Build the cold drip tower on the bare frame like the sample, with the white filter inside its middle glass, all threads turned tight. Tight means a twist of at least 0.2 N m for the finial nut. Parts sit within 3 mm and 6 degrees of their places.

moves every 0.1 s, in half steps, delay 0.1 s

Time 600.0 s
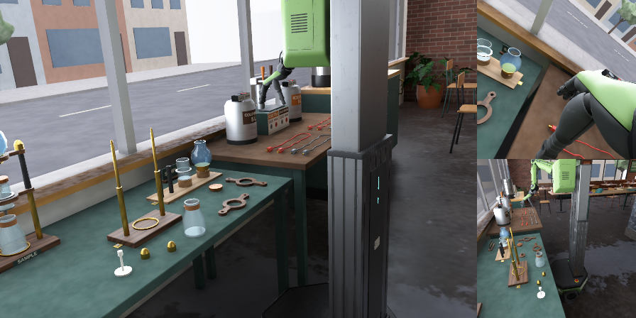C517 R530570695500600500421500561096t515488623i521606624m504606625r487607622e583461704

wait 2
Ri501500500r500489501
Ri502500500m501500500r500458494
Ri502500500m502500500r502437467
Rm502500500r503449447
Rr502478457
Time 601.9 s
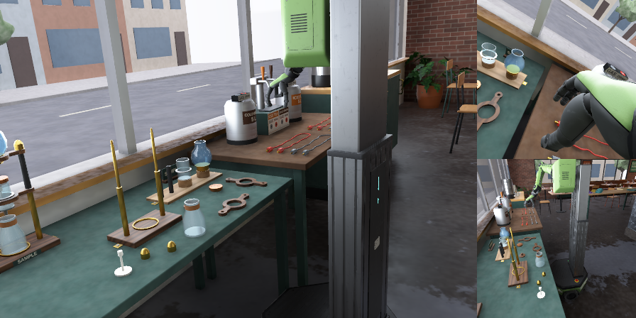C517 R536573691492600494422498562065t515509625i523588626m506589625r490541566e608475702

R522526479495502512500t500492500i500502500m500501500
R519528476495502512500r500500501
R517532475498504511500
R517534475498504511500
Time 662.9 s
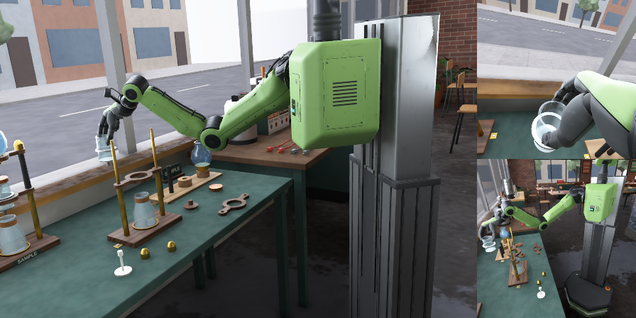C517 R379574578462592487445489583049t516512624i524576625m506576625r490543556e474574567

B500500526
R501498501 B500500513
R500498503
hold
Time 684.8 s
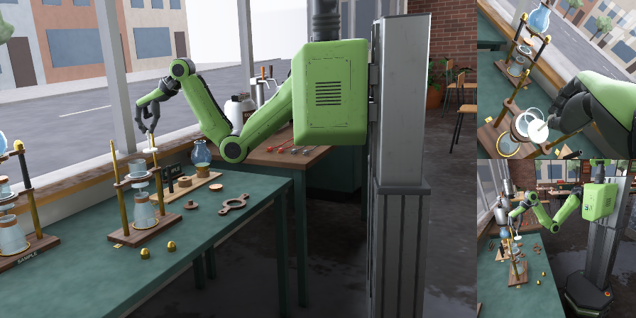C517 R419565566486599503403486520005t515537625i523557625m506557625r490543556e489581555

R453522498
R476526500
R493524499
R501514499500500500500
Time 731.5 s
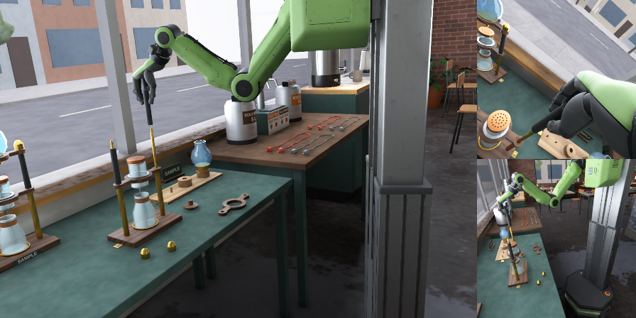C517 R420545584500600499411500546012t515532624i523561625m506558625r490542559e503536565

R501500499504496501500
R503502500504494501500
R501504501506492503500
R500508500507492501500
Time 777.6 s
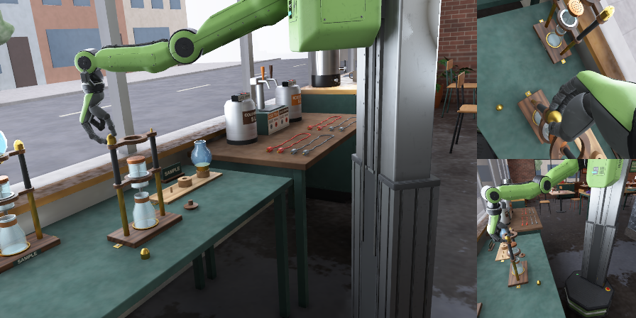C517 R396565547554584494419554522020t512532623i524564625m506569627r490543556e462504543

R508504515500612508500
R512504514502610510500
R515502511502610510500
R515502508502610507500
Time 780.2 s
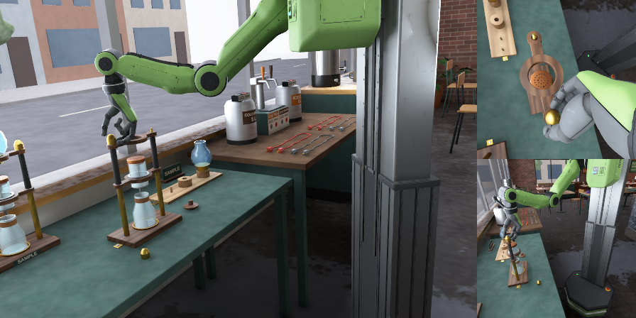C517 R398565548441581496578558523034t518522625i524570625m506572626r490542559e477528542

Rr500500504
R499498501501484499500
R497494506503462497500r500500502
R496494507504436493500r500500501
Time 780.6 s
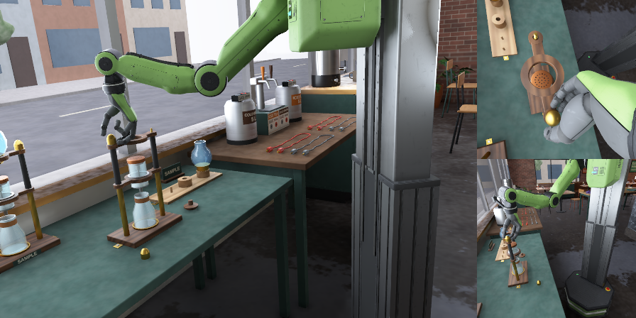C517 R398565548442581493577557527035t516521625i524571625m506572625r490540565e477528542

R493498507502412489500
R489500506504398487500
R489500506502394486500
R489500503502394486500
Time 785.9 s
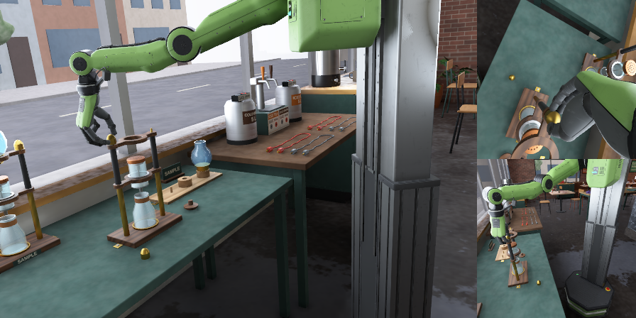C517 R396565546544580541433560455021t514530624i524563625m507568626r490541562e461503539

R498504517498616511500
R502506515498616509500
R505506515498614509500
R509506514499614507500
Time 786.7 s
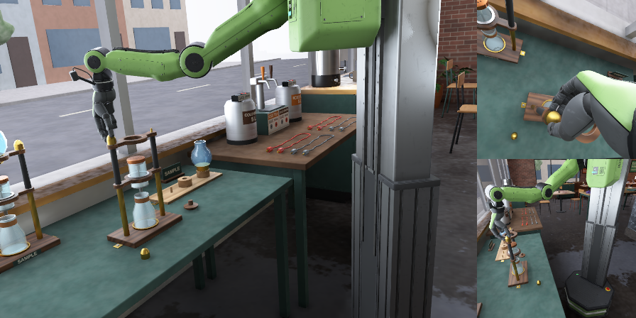C517 R396565548525587458460549577020t513530624i524563625m507567625r490541562e468514547

R516508501499608507500
R515508498499608510500
R515506495501606511500t502507498
R515506492498606511500
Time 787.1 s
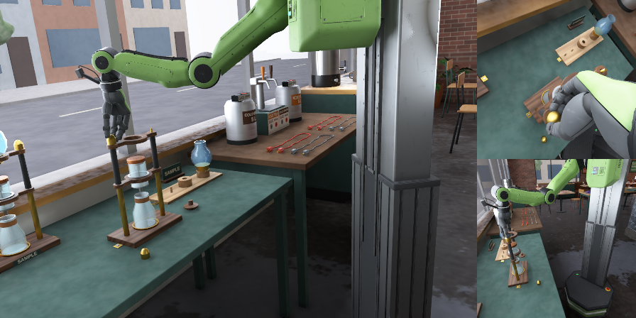C517 R397565549481587454525549583021t515529624i523563625m507567625r490541562e473522547

R515506489498606511500t502509498i500497500m499496499r500500499
R512506487496604513500t502510497i500496499m499495498
R508504488496588510500
R505504488496568507500
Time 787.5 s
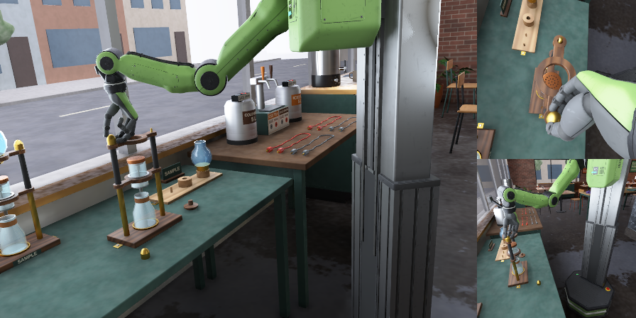C517 R398565549446582483571556543020t516530624i524562625m506568625r490541561e477527544

R502504491497540503500t500511498r500500499
R501504493499516501500
hold
Rt500510497
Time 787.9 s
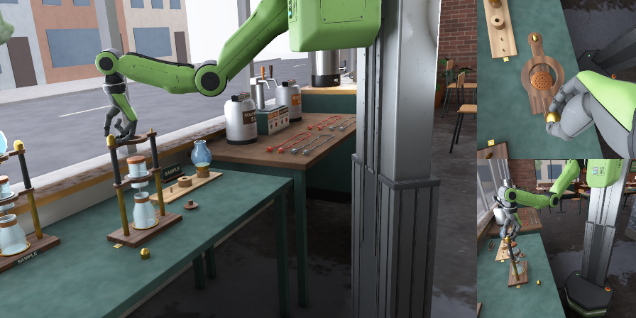C517 R399565549441581496578558523020t516530624i524561624m506568625r490541561e477528543

Rt500509497m500495499
Rt500504499i500499500m500498500
Rt500499500i500501500m500501500
Rt500498500i500502500m500502500
Rt500497500i500503500m500503500
Rt500496500i500504500m500504500
Rt499494500i500507500m500504500r500500502
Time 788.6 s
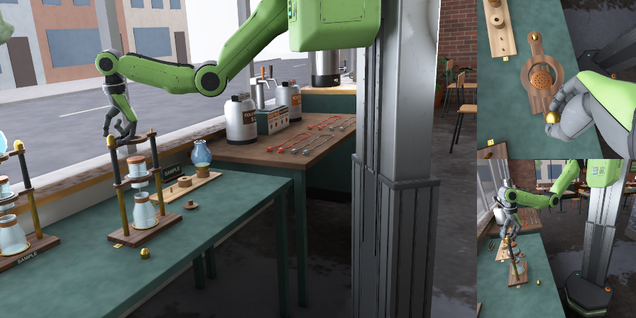C517 R398565548441581496578558523026t516527624i524564625m506570625r490541560e477528542

Ri500508500m500502500r500499504
Ri500505500r500499504
R499498501501484499500i500502501m500499500r500499503
R497496503501462496500r500500502
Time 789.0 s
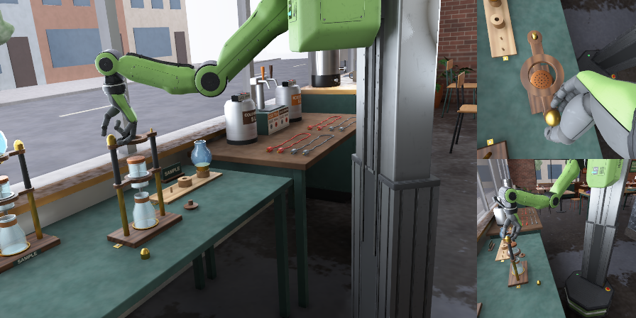C517 R398565548442581493577558527035t515522624i524571625m506573625r490540565e477528543

R496494507502436491500
R492496509502410489500
R490500508504398487500
R489502506502396486500
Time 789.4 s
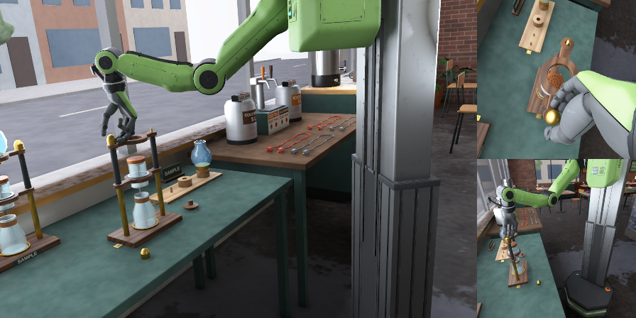C517 R398565548458585468557552563036t515522624i524572625m506572625r490540566e476526545

R489500503501394487500
R489498501501394487500
R489500501499394489500
R489500498500392492500
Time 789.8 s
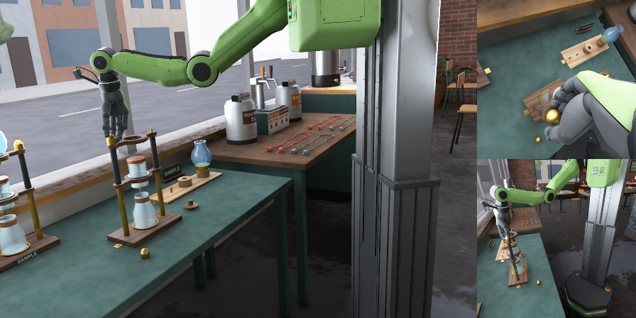C517 R397565548501587451499549587036t515522624i524572625m506572625r490540566e472521547

R491500495501390493500
R491498492501390493500
R492498490501388493500
R494500489501388493500
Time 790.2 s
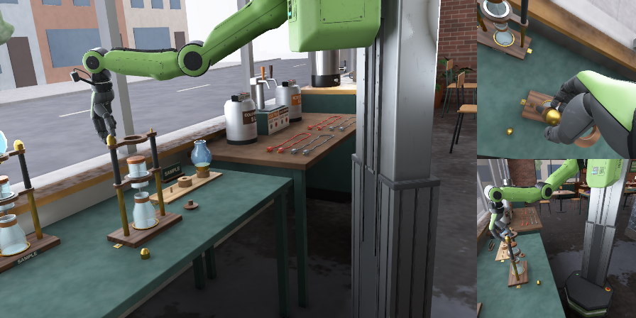C517 R396565548541586469438551560036t515522624i524572625m506572625r490540566e467513546

R495500488502386491500
R496500486502386491500
R499500486502386491500
R504500487502386491500
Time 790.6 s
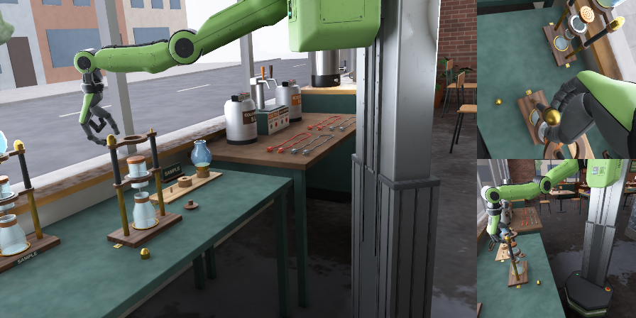C517 R396565547555583514417556494036t515522624i524572625m506572625r490540566e462505543

R506498487504384490500
R509498490502382489500
R511500491504384487500
R514500494502386486500
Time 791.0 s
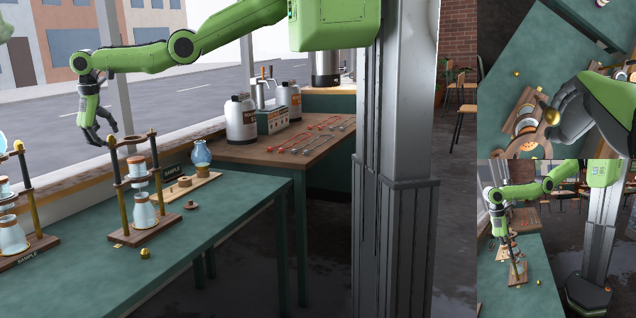C517 R397565546523578558464563431036t515522624i524572625m506572625r490540566e463506538

R515500498502386489500
R514502502502386491500
R516502506502388491500
R513502509502388491500
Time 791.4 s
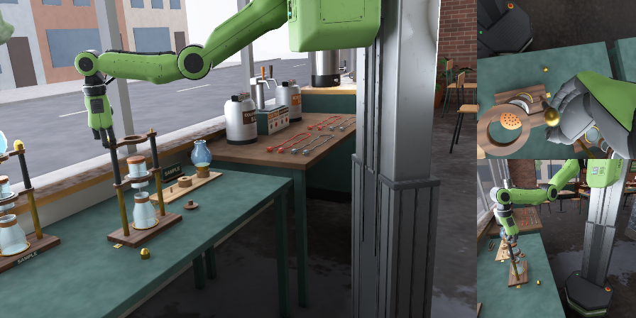C517 R398565546475577559532564430036t515522624i524572625m506572625r490540566e469518537

R512502511504390493500
R509502514504392493500
R506502514504408493500
R502502513503432494500
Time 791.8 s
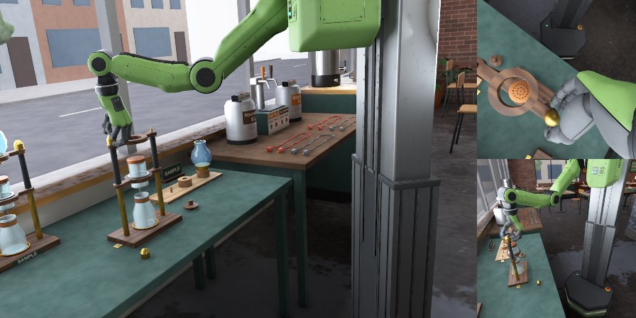C517 R399565547445578532572563470036t515522624i524572625m506572625r490540566e474525538

R500502508503458497500
R500500503501484499500t500501500i500498500
Rt500505500i500499500m500496501
hold
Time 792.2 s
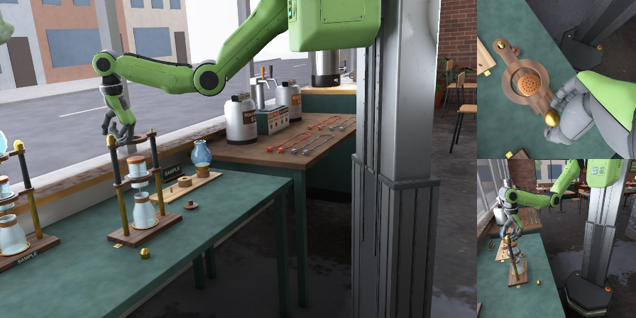C517 R399565547441579518578561490035t515522624i524572626m506572625r490540566e476527540

R499500501m500496500
Rt500503500m500494500
Rt499503500
Rt499503500m501500500
Rt500506499i499496499m500496498
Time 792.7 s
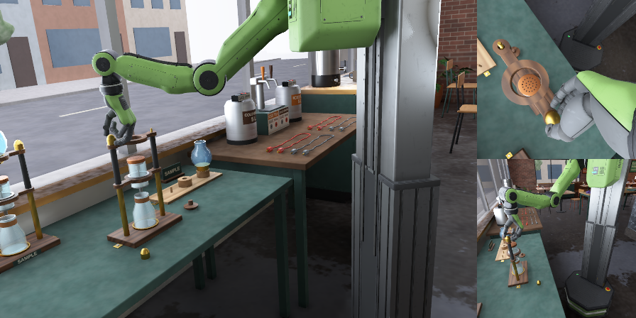C517 R399565547441579518578561490028t515527624i524572626m506567626r490540566e476527540

Rr500500498
R499502499499516501500m500495498
R498502496499538504500r500500497
R495502493497566506500i500499500
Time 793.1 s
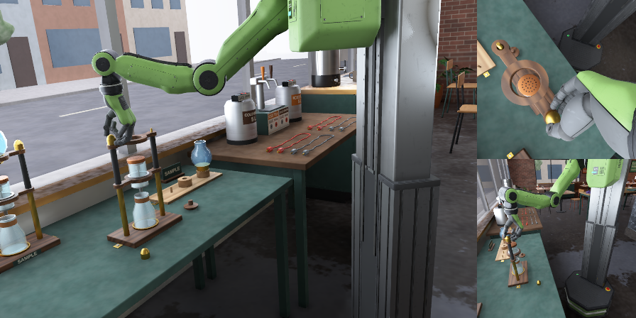C517 R399565547442578523577562483025t515528624i523568625m506568626r490540564e475526539

R491500489496592507500
R488502489496606507500
R487502491496610507500
R484502494499612507500
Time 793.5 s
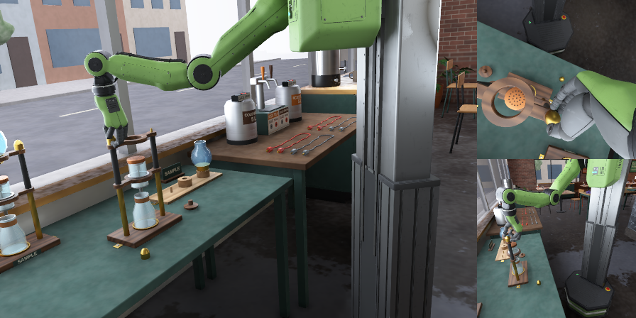C517 R399565546461577551551564443024t514528624i523567625m507568625r490540563e471521537

R483502498499614507500
R483500501499614510500
R485500505499614513500
R488502508498616514500
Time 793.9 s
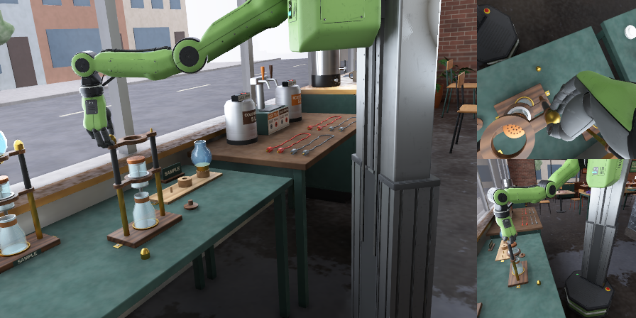C517 R397565546508577563487564424024t514529624i523567625m507568625r490540563e464509537

R491502510496616513500
R492502515498618511500
R495502514496616510500
R499504516496616510500t502505499i500499500m500494499
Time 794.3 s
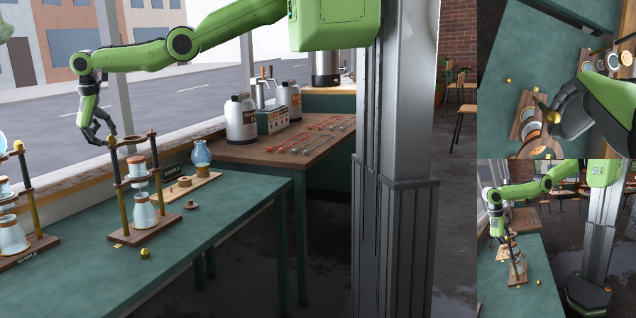C517 R396565547547581536428559463024t514529624i523567625m507568625r490540563e461502540

R502504515498614509500
R505504512498614509500
R509506511499614507500
R510506509499614507500
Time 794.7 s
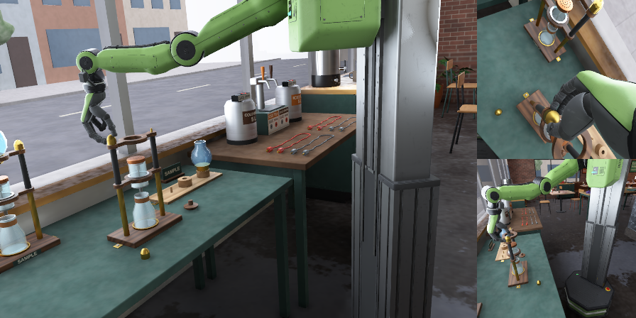C517 R396565548552585489421553531022t514529624i523566625m507566626r490540563e464507544

R512506508499612507500
R514506505499610507500t502507498i500499500m499495498
R514506502500608506500t502509498i500498500m499494498r500501499
R514506499499608507500
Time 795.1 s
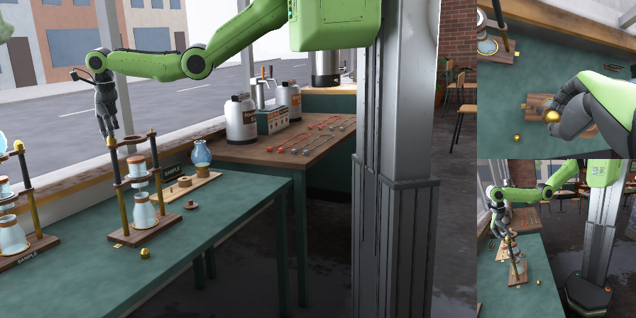C517 R397565549521587455467549581022t514529624i523566625m507567626r490540563e469517547

R514506496499608510500t502510498i500497500m500493498
R512506495499606513500t502511497i500497499m500492497r500500499
R512506492499606513500
R511506491496606513500t502514496i500497499m500490497r500500498
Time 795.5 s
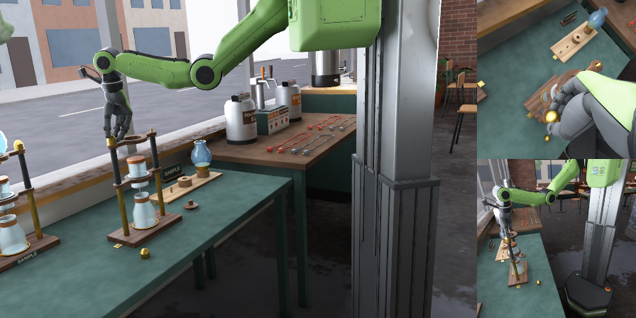C517 R398565549475586456532550581021t514530624i523564625m506567625r490541562e474524547

R508506488496606513500
R505506488496590510500t502511497i499500500m500492498
R502506489496568507500t502506499i500502501m500493499r500500501
R500506492497542503500
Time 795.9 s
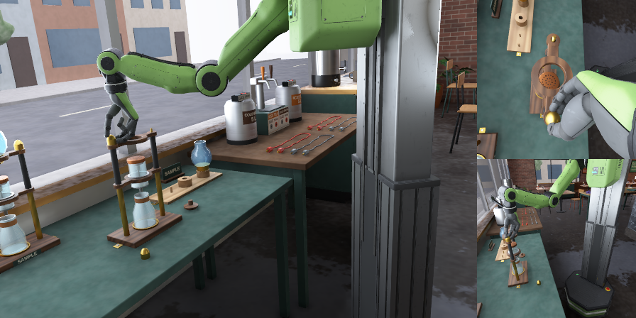C517 R399565549444582486573556538020t513530624i523562624m507567626r490541560e477528544

hold
hold
Rr500500501
Rt503505499i500501500m499495498r500499502
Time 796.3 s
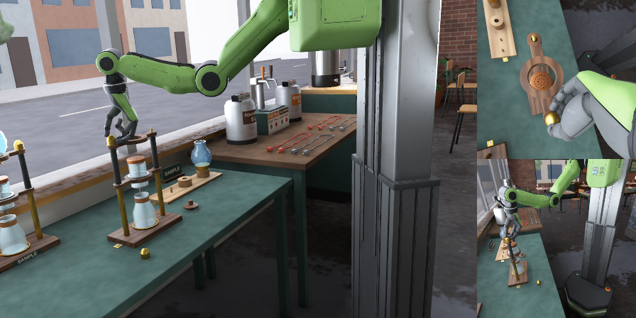C517 R399565548441581496578558523022t512529624i523564625m507566626r490541561e477528543

Rt503499500i500504500m499500499r500499503
Rt503494500i500506500m499504499r500499504
Rt502493500i500506500m500505499
Rt501494500m500505500r500500502
Rt500497500
